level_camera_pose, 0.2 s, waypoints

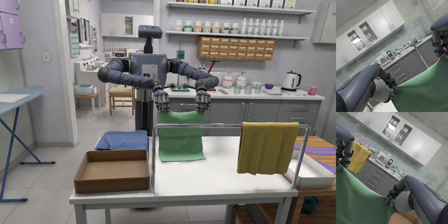R 5 343 1095, 20 83 -52, 16 -55 -82, 0, tips 17 38 125, 22 53 126, 4 53 126, -13 47 122, -28 49 109. L 185 341 1113, -8 83 -56, -2 56 83, 0, tips 15 -35 124, 21 -51 126, 5 -50 124, -13 -47 122, -27 -49 109. Base. Camera 614, 1 31 95, 100 -4 0
R501586524520583448516445418000t500500500i500500500m500500500r500500500l500500500 L546585528492583444498556583000t500500500i500500500m500500500r500500500l500500500 B500500500

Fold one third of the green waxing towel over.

R501589528520582447516444419000t502531485i497480491m501491495r500501500l500501500 L546589533492582444498556582000t504468485i498520490m500507496l500499500
